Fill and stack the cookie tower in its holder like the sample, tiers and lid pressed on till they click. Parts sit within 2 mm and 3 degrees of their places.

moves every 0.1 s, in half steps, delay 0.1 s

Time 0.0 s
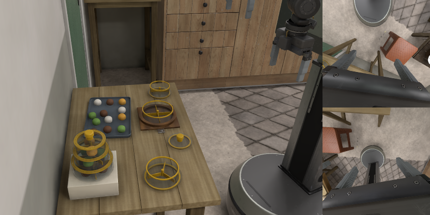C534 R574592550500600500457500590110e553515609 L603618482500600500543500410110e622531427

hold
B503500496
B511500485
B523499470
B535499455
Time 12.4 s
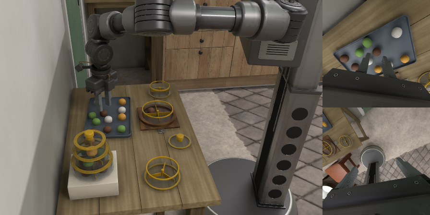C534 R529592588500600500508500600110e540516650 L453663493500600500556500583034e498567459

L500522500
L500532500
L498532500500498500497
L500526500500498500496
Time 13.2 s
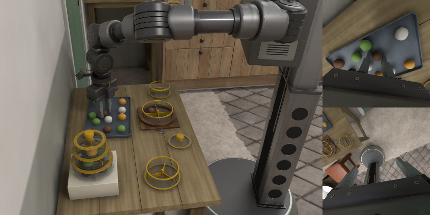C534 R529592588500600500508500600110e540516650 L453670493500600500555500583028e497573460

L500500500498500500497
hold
hold
hold
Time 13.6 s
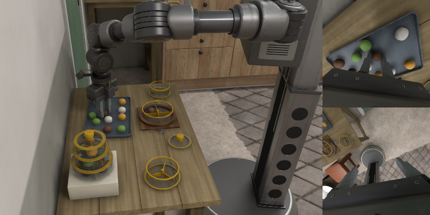C534 R529592588500600500508500600110e540516650 L453670493500600500555500583027e497573461

L500484500
L502466500
L513454499
L530456497
L563466492500502500500
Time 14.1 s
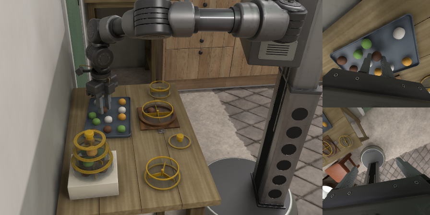C534 R529592588500600500508500600110e540516650 L453665493500600500555500583027e498569459

L595474489
L620484486
L626486486502502500500
L628490486
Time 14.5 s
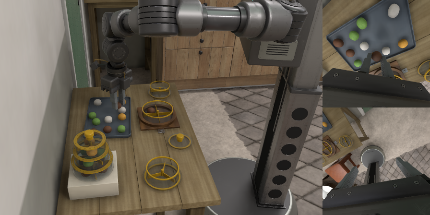C534 R529592588500600500508500600110e540516650 L469660491499600500556501583027e502564447

L628490488500502498500
L626492488
L620496486
L599506490500502498500
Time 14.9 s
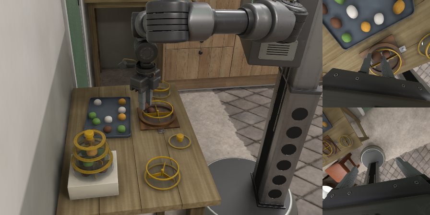C534 R529592588500600500508500600110e540516650 L493658489499600500557501582027e507563435

L574516492
L540518495
L517512498
hold
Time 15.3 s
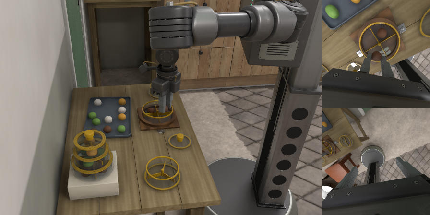C534 R529592588500600500508500600110e540516650 L508660487499600500558500582027e508566432

hold
hold
L500500500
hold
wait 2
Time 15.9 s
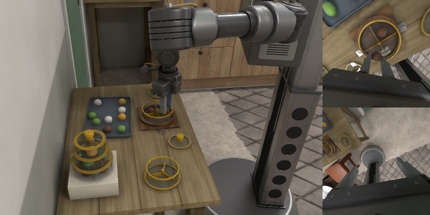C534 R529592588500600500508500600110e540516650 L509660487500600500558500582027e508566432

L500506500e498498508
L500514502
L500526502
L500532500
L500532498
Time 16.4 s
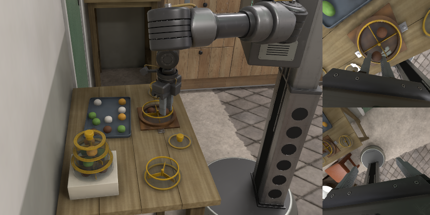C534 R529592588500600500508500600110e541516650 L509663487500600500558500582027e508567433

L500524500
L500514500
L500508500500500500503
hold
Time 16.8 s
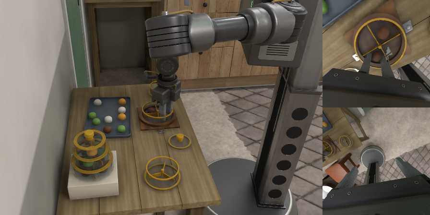C534 R529592588500600500508500600110e541516650 L509668487500600500558500582027e507571433

hold
hold
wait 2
L500490500
L500478500
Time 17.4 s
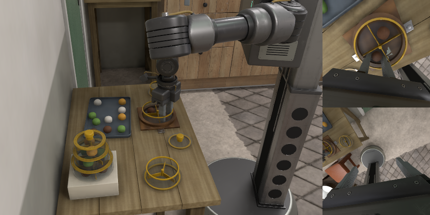C534 R529592588500600500508500600110e541516650 L509668487500600500558500582030e507572433

L500470502
L500466500
L500460500
L495456497500498500504
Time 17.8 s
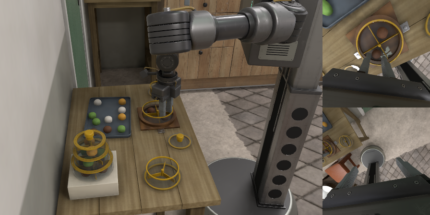C534 R529592588500600500508500600110e541516650 L509663487500600500558500582030e508568432

L467464490500486500500
L435476479500476500500
L405492468500468500500e509490488
L390502462500464500500e503498495
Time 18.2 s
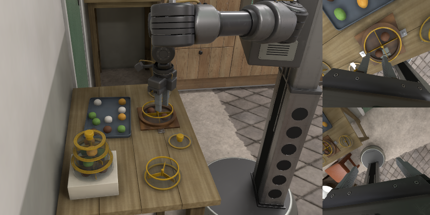C534 R529592588500600500508500600110e541516650 L503656485500600500551500586034e509563430

L384508461500460500500e497502503
L386508461500460502500
L384508461500460502500
L388510462500464502500
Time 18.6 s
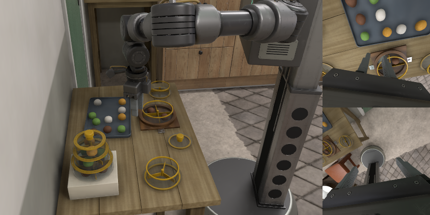C534 R529592588500600500508500600110e540515650 L481657478500600500528500596034e509563430

L395516466500466502500
L411522469500468502500
L441524480500476502500
L470522489498484500500
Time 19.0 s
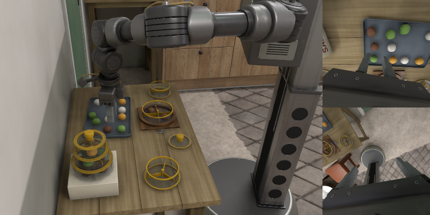C534 R529592588500600500508500600110e540515650 L461660471500600501505499600034e506567436

L490514498
hold
L502500502500500502500
hold
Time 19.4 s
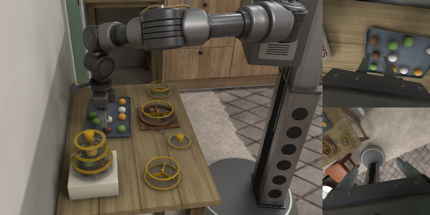C534 R529592588500600500508500600110e540515650 L457663470500600500498500600034e504569439

hold
hold
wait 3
L500510500
L500522500
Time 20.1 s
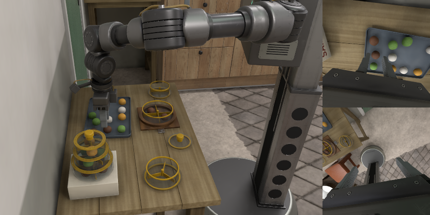C534 R529592588500600500508500600110e540515650 L457663470500600500498500600034e504569439

L500532500
L498532500500500500497
L498526500
L500520500
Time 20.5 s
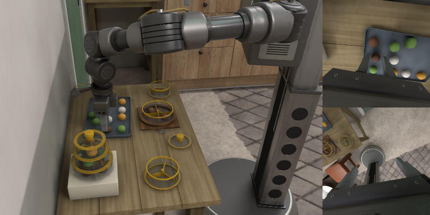C534 R529592588500600500508500600110e540515650 L457668470500600500498500600034e504573440

L502508500500500500497
hold
L500500500500500500497
L500500500
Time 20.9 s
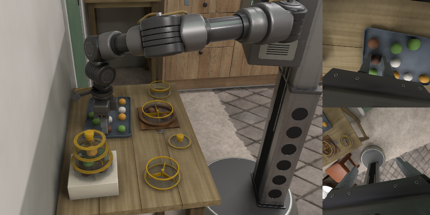C534 R529592588500600500508500600110e540515650 L457670470500600500498500600028e503574440

hold
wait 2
L500482500
L502464500502498500500
L515448506502482500500
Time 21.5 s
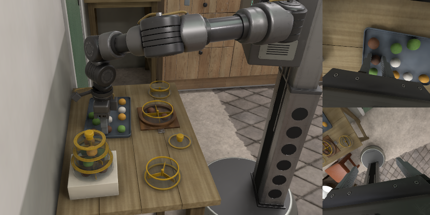C534 R529592588500600500508500600110e540515650 L457670470500600500498500600027e503574440

L536448512500464500500e515466471
L570454526500446500500e521464464
L596468538500436500500e520470466
L615482545500434498500e520480466
